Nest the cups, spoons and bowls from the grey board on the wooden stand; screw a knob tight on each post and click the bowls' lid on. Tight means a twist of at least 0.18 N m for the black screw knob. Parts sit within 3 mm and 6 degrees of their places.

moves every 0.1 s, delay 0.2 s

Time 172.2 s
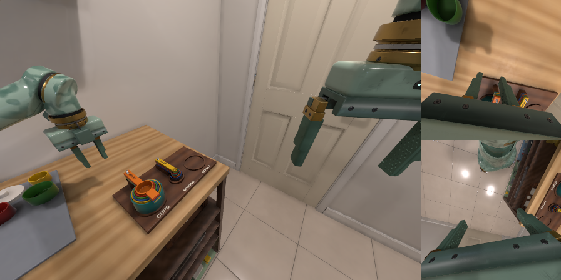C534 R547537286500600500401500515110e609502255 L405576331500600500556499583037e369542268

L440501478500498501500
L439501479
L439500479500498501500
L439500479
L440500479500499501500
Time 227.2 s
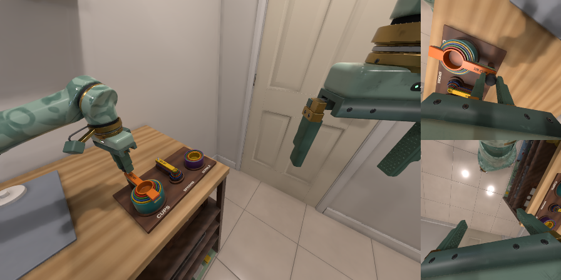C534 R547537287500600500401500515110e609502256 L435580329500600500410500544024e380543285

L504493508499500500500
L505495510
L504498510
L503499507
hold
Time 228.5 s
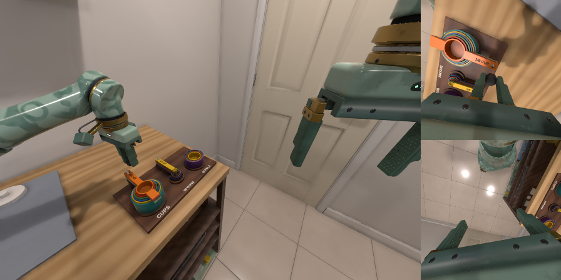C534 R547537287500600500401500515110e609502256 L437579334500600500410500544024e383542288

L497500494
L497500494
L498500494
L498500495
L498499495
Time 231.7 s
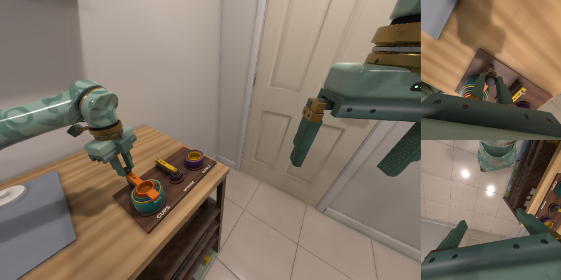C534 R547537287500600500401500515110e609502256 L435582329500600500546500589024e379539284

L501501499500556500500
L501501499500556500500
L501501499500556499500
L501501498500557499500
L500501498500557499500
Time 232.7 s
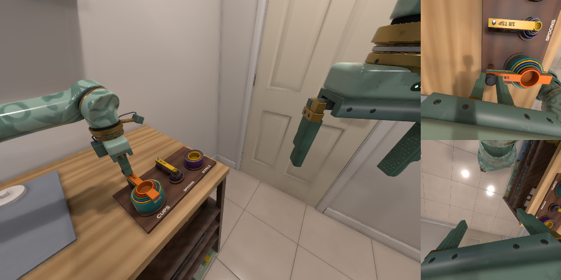C534 R547537287500600500401500515110e609502256 L435582329500600500554500416024e379534283

L500501498500556499500
L500501498500556499500
L500501498499557500500
L500501499500557500500
L500501499500555500500
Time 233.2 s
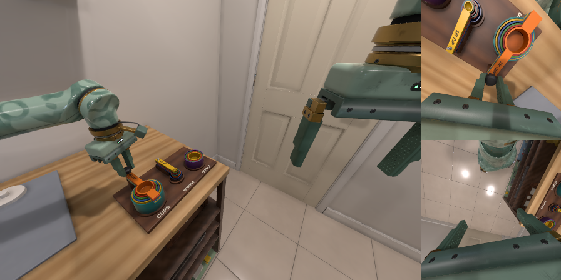C534 R547537287500600500401500515110e609502256 L435582329500600500455500411024e379532282

L500501499500548500500
L500501499500537500500
L500501499499521500500
L500501499499509500500
L500501499500502500500
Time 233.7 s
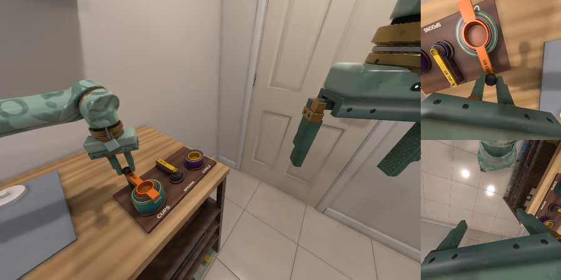C534 R547537287500600500401500515110e609502256 L435582329500600500407500464024e379531282

hold
hold
L500499500
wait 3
L500500499500487500515
L500501499500473500514
L500501499500459500500
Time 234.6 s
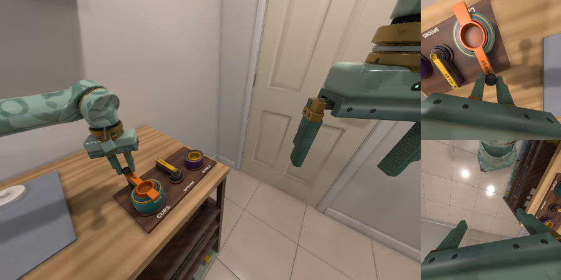C534 R547537287500600500401500515110e609502256 L435582329500600500406500465025e379531282

L500500500500449500500
L500499500500445500500
L500499499500444500500
L500499499500444501500
L500499500500444501500
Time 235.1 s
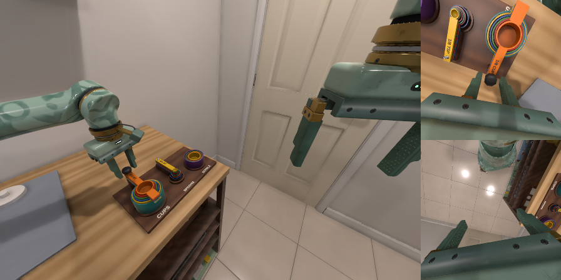C534 R547537287500600500401500515110e609502256 L435582328500600500465500406038e379533282

L500499500500444500500
L500499499500443500500
L500500499500444500500
L500500499500444500500e500501500
L500499500500444501500
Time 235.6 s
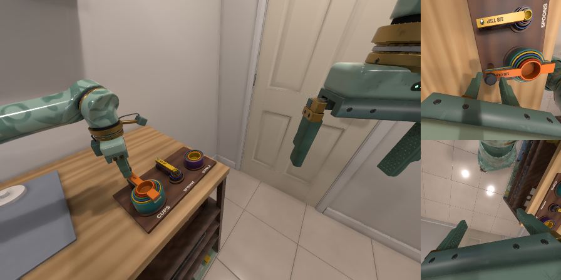C534 R547537287500600500401500515110e609502256 L435582328500600500564500423038e379536283

L500499500500444501500
L500499500500444500500
L500500499500444500500
L500500500500444500500
L500499500500444501500
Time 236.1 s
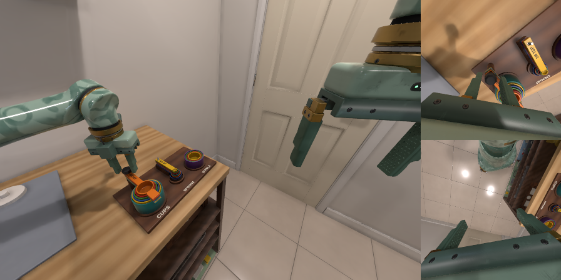C534 R547537287500600500401500515110e609502256 L435582328500600500597500526038e379539284

L500499500500443501500
L500500499500444500500
L500500499500445500500
L500500499500444500500
L500500500500444500500
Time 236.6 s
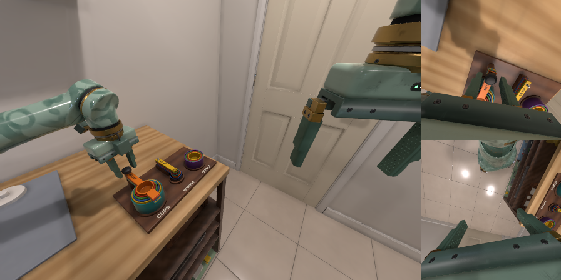C534 R547537287500600500401500515110e609502256 L435582329500600500526500597038e380542284

L500500500500444500500
L500500499499444500500
L500500499499446500500
L500500500500455500500
L500500500500466500500
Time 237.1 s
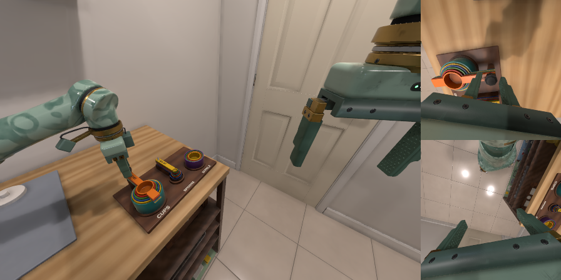C534 R547537287500600500401500515110e609502256 L435582328500600500437500578038e380546285

L500499499500481500500
hold
L500500500500499500500
L500500500
hold
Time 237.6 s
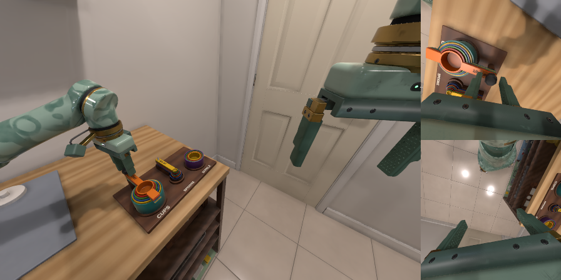C534 R547537287500600500401500515110e609502256 L435582328500600500410500545038e380548285

hold
L500499499500500500462
L500498499
L500498500500507500500
L500498500500520500500
L500499500501535500500
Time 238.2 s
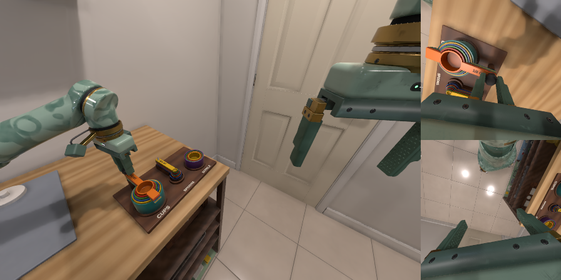C534 R547537287500600500401500515110e609502256 L435582328500600499411501545024e381548285

L500500499501547500500
L500501499500553500500
L500501499500555500500
L500502499500556500500
L500502499500557500500
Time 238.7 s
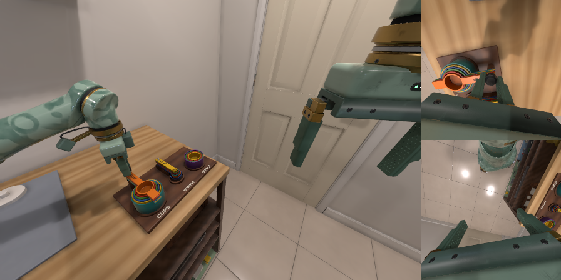C534 R547537287500600500401500515110e609502256 L435583329500600500468500595024e380545285

L500502499500556500500
L500501499500556499500
L500501499500557499500
L500502499500556499500
L500502499500556499500
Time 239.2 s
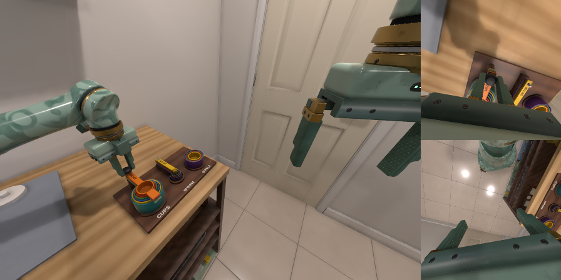C534 R547537287500600500401500515110e609502256 L435582329500600499566500576024e380541284

L500501499500556499500
L500501499500556499500
L500501499500557499500
L500502499500555499500
L500502499500556499500
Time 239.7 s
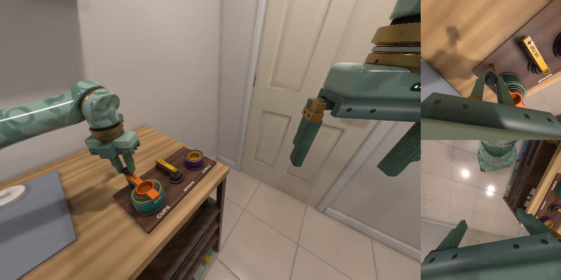C534 R547537287500600500401500515110e609502256 L435582329500600500600500491024e379539284

L500501499500557499500
L500501499500556499500
L500501499500556499500
L500501499500556500500
L500501499500557500500
